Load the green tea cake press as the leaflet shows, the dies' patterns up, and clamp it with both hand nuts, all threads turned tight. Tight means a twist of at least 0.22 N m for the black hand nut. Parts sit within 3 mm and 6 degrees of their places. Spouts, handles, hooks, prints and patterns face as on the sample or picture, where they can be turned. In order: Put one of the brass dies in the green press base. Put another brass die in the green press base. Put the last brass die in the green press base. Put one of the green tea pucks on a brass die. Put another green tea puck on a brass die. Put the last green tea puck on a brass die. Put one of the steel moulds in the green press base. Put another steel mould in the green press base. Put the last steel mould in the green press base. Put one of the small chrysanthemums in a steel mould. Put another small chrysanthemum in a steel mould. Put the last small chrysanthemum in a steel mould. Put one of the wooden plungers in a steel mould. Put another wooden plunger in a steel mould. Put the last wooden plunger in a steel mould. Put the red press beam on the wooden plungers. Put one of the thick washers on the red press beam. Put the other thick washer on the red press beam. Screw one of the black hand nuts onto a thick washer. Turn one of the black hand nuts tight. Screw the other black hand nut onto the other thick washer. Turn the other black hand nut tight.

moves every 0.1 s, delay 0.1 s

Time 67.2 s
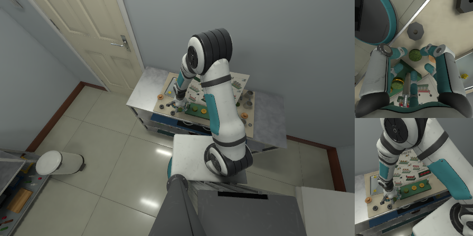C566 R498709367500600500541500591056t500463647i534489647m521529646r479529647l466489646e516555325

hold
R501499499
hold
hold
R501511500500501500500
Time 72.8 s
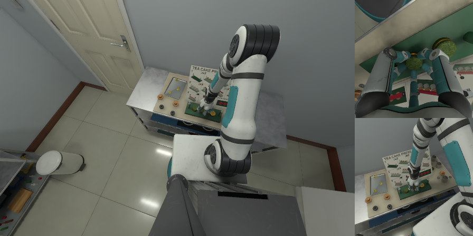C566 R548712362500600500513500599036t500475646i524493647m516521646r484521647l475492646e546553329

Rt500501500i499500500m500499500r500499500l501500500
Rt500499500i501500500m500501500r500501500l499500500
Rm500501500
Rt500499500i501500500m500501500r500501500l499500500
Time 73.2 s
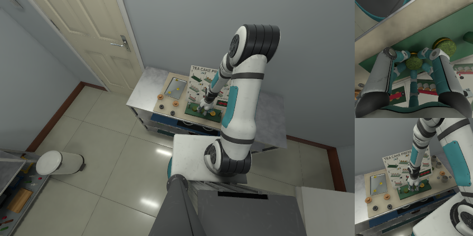C566 R548712363500600500512500599041t500473647i526492647m517523647r483523647l473492646e546553329

Rt500499500m501501500
Rt500495500i505498500m503504500r497503500l496498500
R500497499i506498499r497504499l496498500
R501485499i504498499m502502500r498503499
R505470499500498500500t500503500i496501500m498498500r502498500l502501500
R517461500500495500500t500507500i491502500m496494500r505494500l506502500
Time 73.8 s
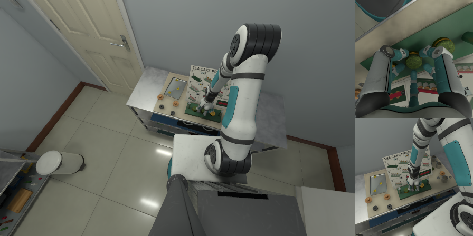C566 R548708362500600500512500599049t500468647i531490646m519526647r481526646l469490646e546548325

R529459501500492500500t500510500i488504500m494492500r507491500l509503500
R541464502500490501500t500511500i488504500m493491500r507490500l511504500
R547469502500490500500t500511500i494502500m493490500r507491500l511504500
R551474503500490500500t500505500i494502500m496495500r503496500l505502500
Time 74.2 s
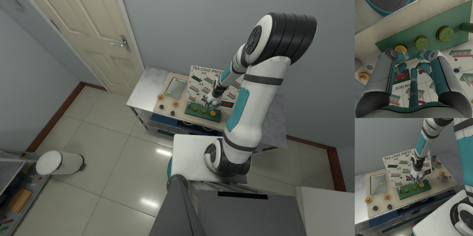C566 R561692364499600500500500600027t500480647i519494647m513518647r487517647l479493647e553540314

R552477503500490500500t500504500m497495500r503496500l505501500
R553480504500491499500t500503499i494502498m497496498r503496498l504501498
R554483505500491499500t500506497i491503495m495492495r505492495l509503495
R555487506500490499500t500501500i500500499m500499500r500499500l501501500
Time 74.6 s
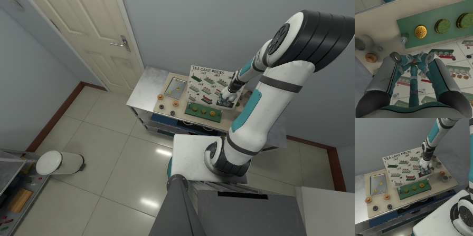C566 R581683365499600500487499599015t500485647i514495647m509513647r491513647l484495647e560538309

R555491507500490499500t500498501i502499501
R555495509500490499500
R555500510500490500500
R554506512500490500500m500501500
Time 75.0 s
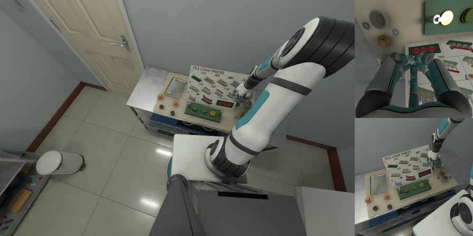C566 R604679369500600500473500596013t500485647i513495646m509511647r491511646l486496646e570541310

R553511513500491499500
R550516516500491499500
R546521519500490499500
R534528524501490499500
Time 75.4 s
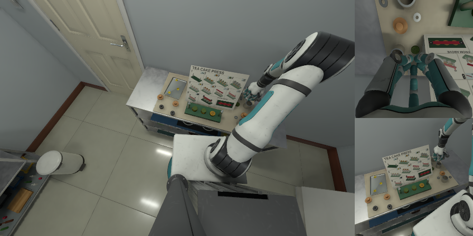C566 R627684375499600500459500591014t500485647i514495646m509512647r491512647l485496647e582553315

R521534528501491499500
R506535527500492499500
R496532522500493499500
R493525515501495499500
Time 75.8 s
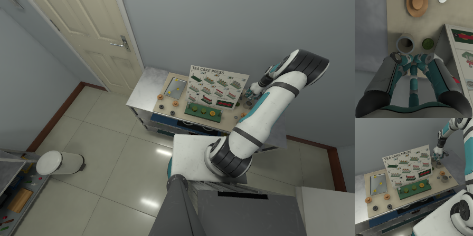C566 R637698386499600499447500585014t500485647i514495646m509512647r491512647l485496647e589570324

R496518508501496500500
R498510502501498500500
hold
hold
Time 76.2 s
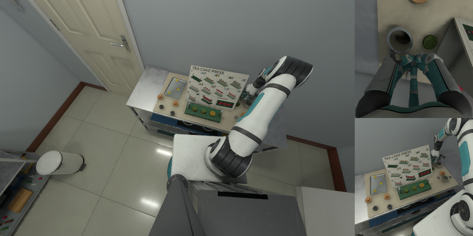C566 R636707391500600500442500581014t500485647i514495646m509512647r491512647l485496647e590578328

R499499500
hold
hold
hold
hold
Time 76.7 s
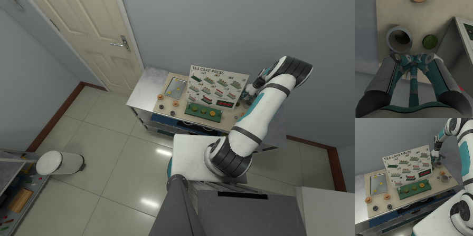C566 R636707391500600500442500581014t500485647i514495646m509512647r491512647l485496647e590578328

hold
R498498499
hold
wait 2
R494505502500500503500
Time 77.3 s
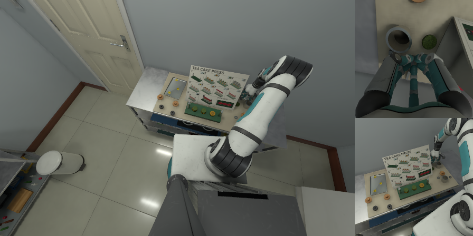C566 R636707391500600500442500581014t500485647i514495646m509512647r491512647l485496647e590577328

R487512505500500507500
R484518505500500510500
R484519505501500510500
R486517502501500508500
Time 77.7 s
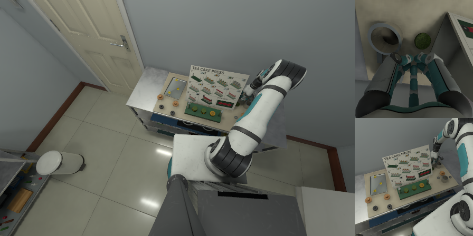C566 R630713393489599500442494581014t500485647i514495646m509512647r491512647l485496647e591583330

R487514501501500506500
R490511500
R493508499
R496503494500500501500
